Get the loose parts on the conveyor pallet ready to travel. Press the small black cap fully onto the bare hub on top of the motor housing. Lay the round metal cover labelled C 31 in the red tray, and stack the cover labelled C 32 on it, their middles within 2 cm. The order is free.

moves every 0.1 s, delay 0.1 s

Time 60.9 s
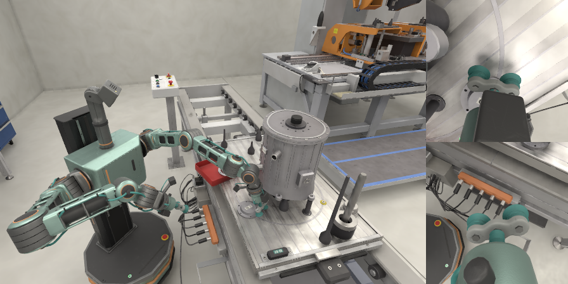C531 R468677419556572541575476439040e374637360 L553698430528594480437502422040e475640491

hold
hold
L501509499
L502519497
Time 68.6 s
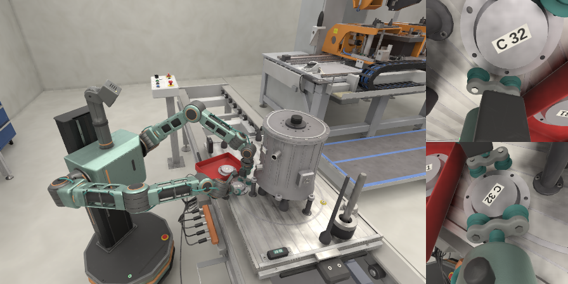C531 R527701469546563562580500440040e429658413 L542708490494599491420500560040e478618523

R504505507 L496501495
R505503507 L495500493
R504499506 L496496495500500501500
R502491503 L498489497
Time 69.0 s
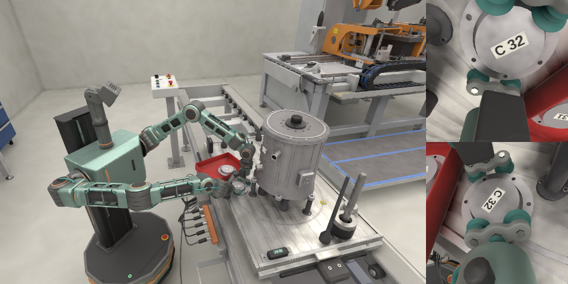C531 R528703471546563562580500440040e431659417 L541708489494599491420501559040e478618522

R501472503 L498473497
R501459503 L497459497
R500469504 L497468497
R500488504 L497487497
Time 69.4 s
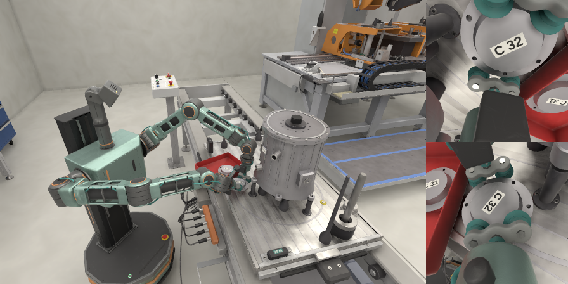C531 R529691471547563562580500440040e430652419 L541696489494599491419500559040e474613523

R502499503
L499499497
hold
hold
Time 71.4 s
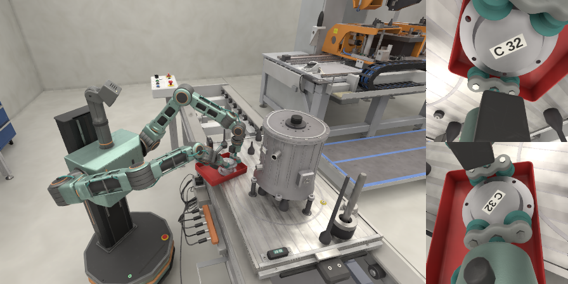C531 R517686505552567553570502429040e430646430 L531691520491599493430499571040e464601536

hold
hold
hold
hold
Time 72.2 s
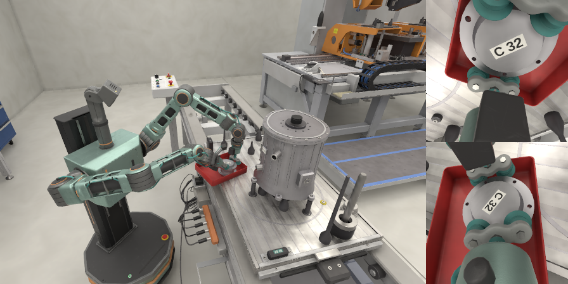C531 R516690505552567553570502429040e430648429 L530695520491599493430499571040e466602535

R500511503 L497510497
R500510502 L498508498
R499505500 L500505499
R496501497 L502501501
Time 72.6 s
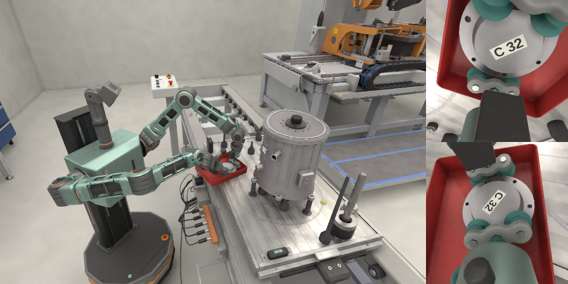C531 R516695505552566553570502429040e431651429 L530700520491599493430499571040e468604535

R494498496 L503500502
R494499495e499502490 L503500503
R496500496 L502499503
hold
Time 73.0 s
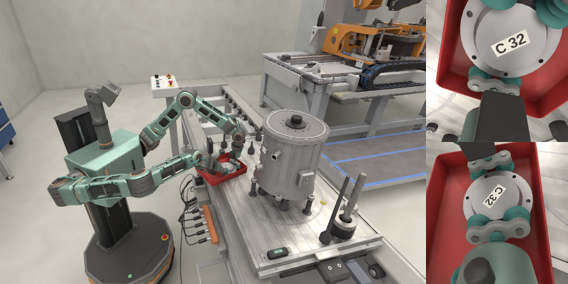C531 R514694503552566554570502429040e430651425 L531701521491599493430499571040e469605535

hold
hold
R500493500 L500487500501492500460
R499485499 L499475500502484501500
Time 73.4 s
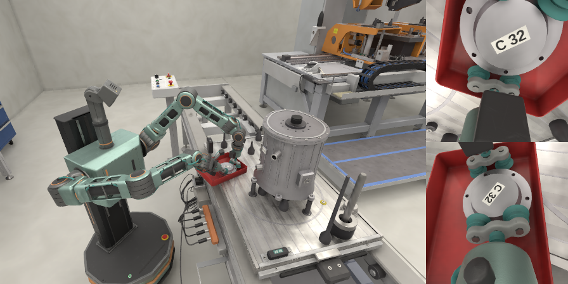C531 R514694503552566554570502429040e430651424 L532700521491599493429498570040e469605535

R492473494 L495480502503483501500
R486467486 L490492503503484500500
R480471475498500499500 L488499504502484500500
R475480467495500499500 L489500504502484501500
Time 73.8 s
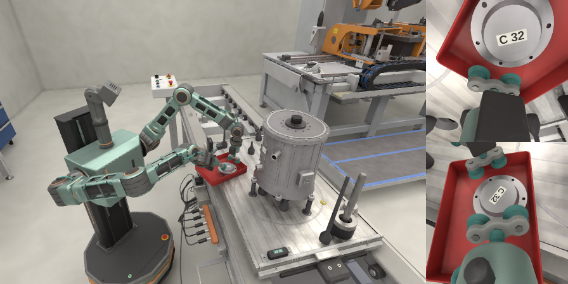C531 R509683498553566553570501429040e428645420 L529693522492600495413496550000e464601537

R471486463494500499500 L488500504502484501500
R470490462495500499500 L489499504503484500500
R470491462495500499500 L488499504503484500500
R470492461494500499500 L488500504502484500500
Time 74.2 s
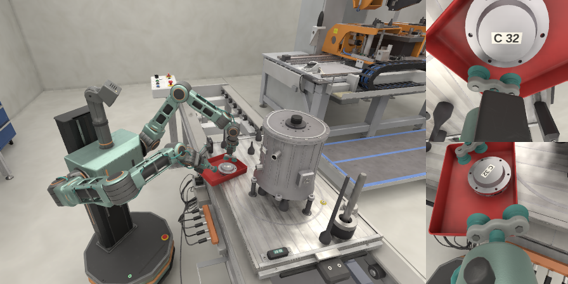C531 R497677483555569548570494429040e420637404 L524693524493600496404494527000e461598539

R470492462494500499500 L489500505502484500500e493496510
R470493462494499499500 L489499505502484500500
R470493461494499499500 L488499505502484500500
R470493461494500500500e471493470 L489501504502484500500
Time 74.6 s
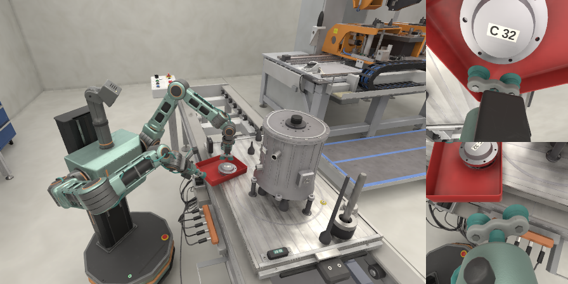C531 R483674466556571542570486430040e409632389 L519693526494600497400494503000e457596543

R471493463495500500500 L493510502501487500500
R473494466495500500500 L498518501501490501500
R477495469495500500500 L501521501501494501500
R481495474496500500500 L500520500
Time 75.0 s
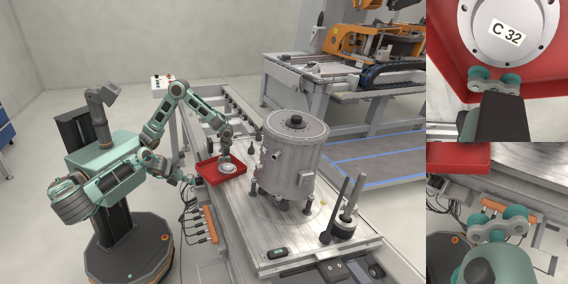C531 R471671451558573536569479431040e396629377 L517698527494600498401494484000e458596545

R488497485 L499517499
R495499495499500500500 L500513500
L501508501
hold
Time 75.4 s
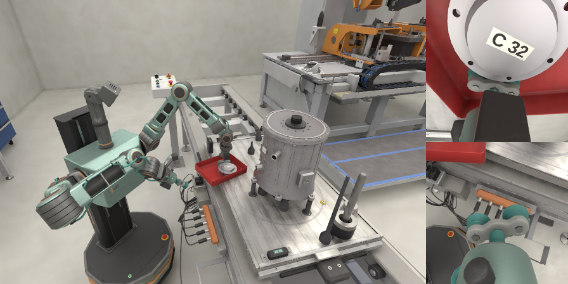C531 R466669446558574534569477432040e389628372 L517704527494600498402494484000e462599544

hold
L501504501
L502498501500501498500
L504491501500501497500
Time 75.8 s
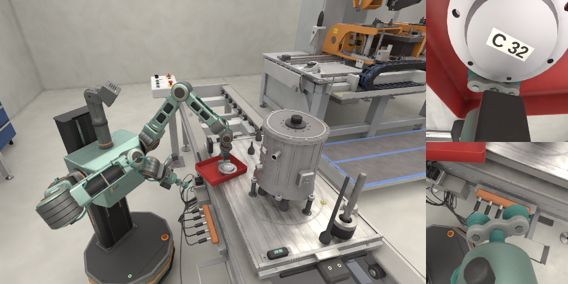C531 R466670446558574534569477432040e389628373 L517704527495600499401494484000e461599544

L511488501501503496500
L517488501500506496500
L524491501499508497500
L530495502498510499500
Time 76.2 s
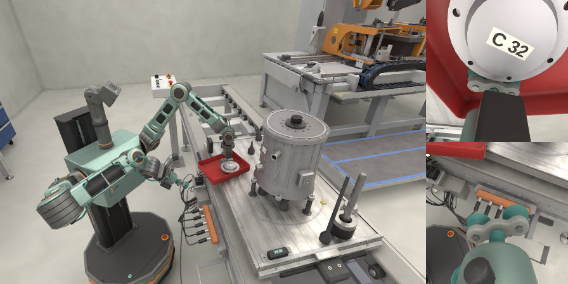C531 R466670446558574534569477432040e389628373 L522701527499600501400499490000e461598541

L534497503498511499500
R500500500 L536498502499512499500
L537497502499513499500
L538497502499513499500
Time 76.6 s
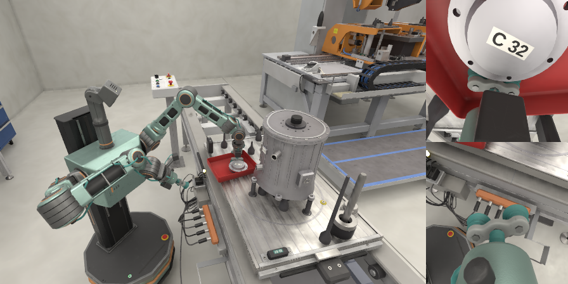C531 R467670446558574534569477432040e389628373 L537700528499600501400499508000e468604538

L539498502498513499500
L538499501498513500500
L535498501499512500500
L531498500499510499500
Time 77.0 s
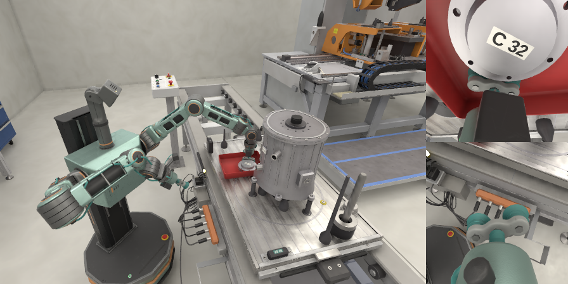C531 R467670446558574534569477432040e389628372 L556700528499600501405499531000e480618535

L526499500498509499500
L522501500498508500500
L518504500499506500500
L513507500499504500500
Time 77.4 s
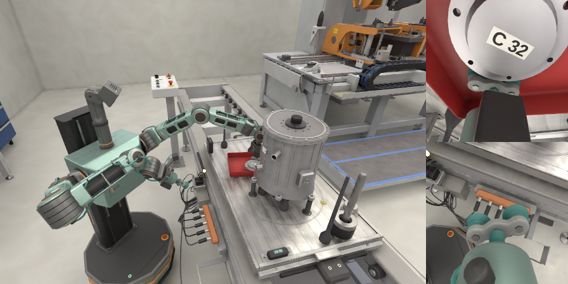C531 R467670446558574534569477432040e389628372 L565701528500600501409500541000e485626535

L507509500498503500500
L503508500
L501505501
L501503501
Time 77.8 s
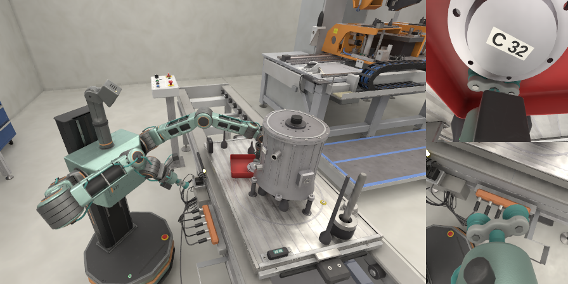C531 R467670446558574534569477432040e389628373 L568705528499600500410499544000e489633536

hold
hold
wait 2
L500503501500501499530
L500501501
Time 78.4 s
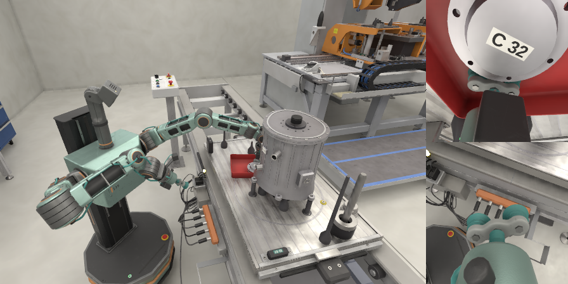C531 R466670446558574534569477432040e389628372 L568705528499600500410499544000e489633536

L500495501
L500486500
L500471499
L499459499500500499500
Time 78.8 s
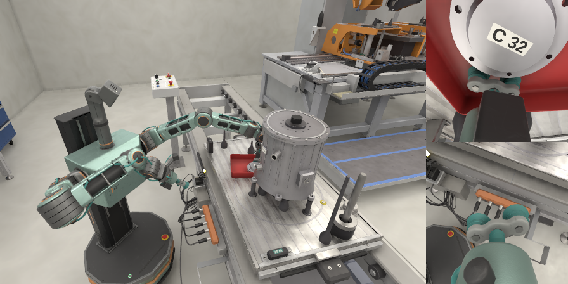C531 R467670446558574534569477432040e389628373 L569703528500600500410500545040e489631536

L493460500499500493500
L487466501499500486500
L481470502499500484500
L478472502499500483500e459453502
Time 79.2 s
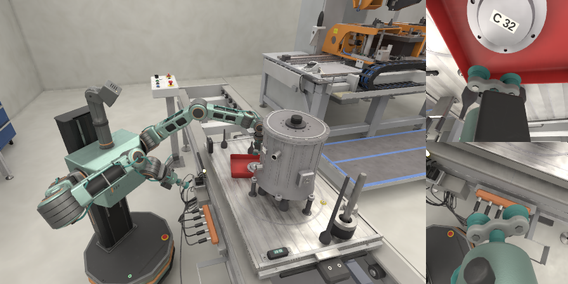C531 R467670446558574534569477432040e389628372 L566687528511599499411510545040e480618536

L476474502499500483500
L475475503499500483500
L474476503499500484500
L474477502499499484500
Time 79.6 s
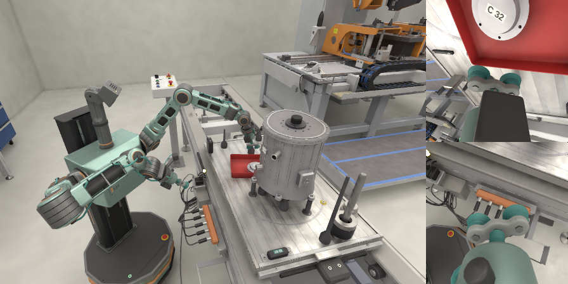C531 R467670446558574534569477432040e389628372 L556675530536593497417534544040e462599537

L474477502499500484500
L476479502499500486500
L485487501499500492500
hold
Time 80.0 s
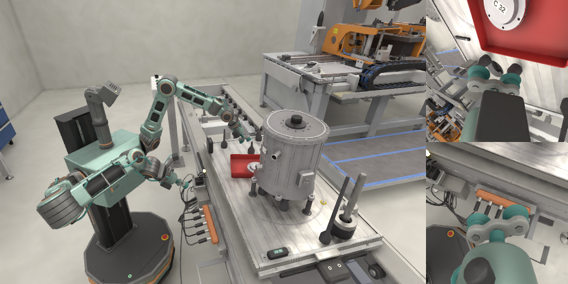C531 R466670446558574534569477432040e389628372 L545666531557582495427553543040e443588538

hold
hold
hold
hold
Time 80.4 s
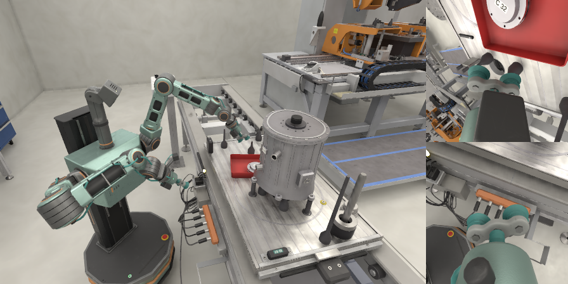C531 R467670446558574534569477432040e389628372 L544665531559581495428555543040e441588538

hold
hold
hold
hold
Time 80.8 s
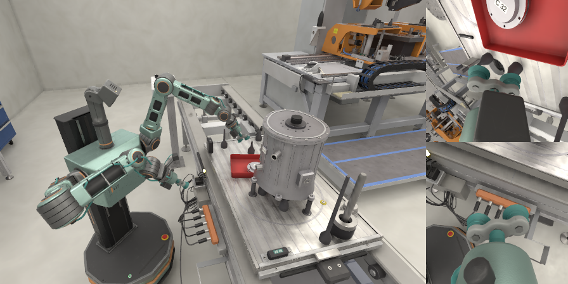C531 R467670446558574534569477432040e389628372 L544665531559581495428555543040e442588538

hold
hold
hold
hold
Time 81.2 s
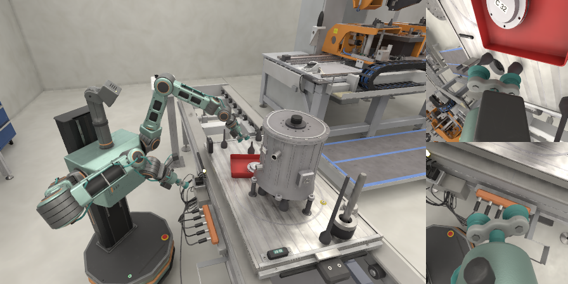C531 R467670446558574534569477432040e389628372 L544665531559581495428555543040e442588538

hold
hold
hold
hold
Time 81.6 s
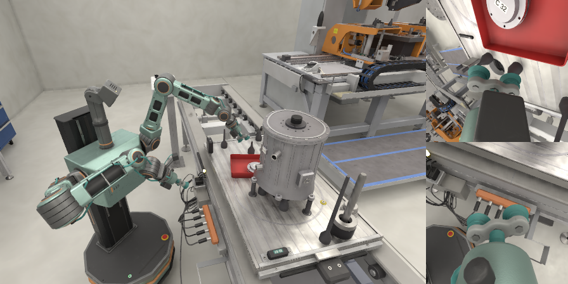C531 R467670446558574534569477432040e389628372 L544665531559581495428555543040e442588538

done
